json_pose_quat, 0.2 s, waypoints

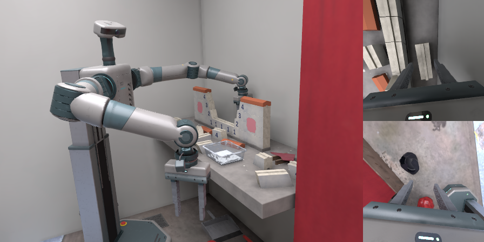R 541 -609 99, 0 0 -100, -98 18 0, 67. L 739 507 110, 5 5 -100, 77 64 7, 67. Base. Camera 686 -1363 592, -19 95 -25, 98 18 -6
{"right": {"position": [0.541, -0.609, 0.099], "rotation": [0.002, 0.640, -0.769, 0.001], "gripper": 0.067}, "left": {"position": [0.739, 0.507, 0.110], "rotation": [0.012, 0.424, 0.905, 0.033], "gripper": 0.067}, "base": [0.000, 0.000, 0.000]}

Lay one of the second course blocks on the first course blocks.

{"right": {"position": [0.541, -0.608, 0.099]}, "left": {"position": [0.744, 0.505, 0.098], "rotation": [0.017, 0.422, 0.906, 0.035]}}
